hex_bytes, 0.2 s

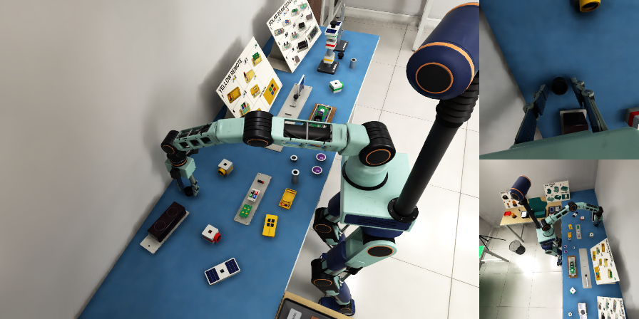R -309 1205 851, -1 100 0, 91 1 -41, 56. Base. Camera 2036, -6 77 63, 100 8 0

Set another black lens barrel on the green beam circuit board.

8048007FF800800800D03800800800
